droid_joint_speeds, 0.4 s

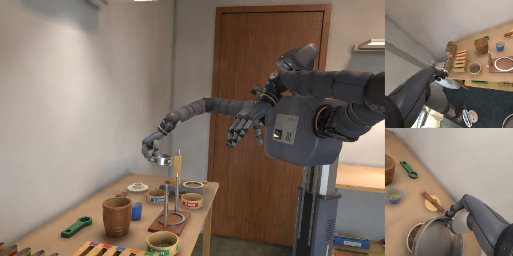R joints 103 70 -114 105 57 -59 67, 551 -400 213, 1 0 -100, 94 -35 1, 0, tips 15 40 124, 22 50 126, 8 51 125, -10 43 56, -22 41 51. L joints 116 50 -88 135 81 -90 85, 401 143 382, 0 0 -100, -100 0 0, 96, tips 15 12 123, 21 -106 124, 4 -106 125, -13 -107 122, -28 -104 102. Torso joints 746. Base. Camera 914 846 528, -42 -90 -12, -91 42 4

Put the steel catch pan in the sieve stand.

[0.16, -0.46, 0.08, 0.15, 0.12, -0.37, 0.37, 1.00, 0.000, 0.000, 0.000, 0.000, 0.000, 0.000, 0.000, 0.000, 0.000, 0.000, 0.000, 0.000, 0.000, 0.000, 0.000, 0.01, 0.00, 0.01, -0.01, 0.01, -0.01, 0.00, 0.00, 0.000, 0.000, 0.000, 0.000, 0.000, 0.000, 0.000, 0.000, 0.000, 0.000, 0.000, 0.000, 0.000, 0.000, 0.000, -0.005, 0.000, 0.000, 0.000]
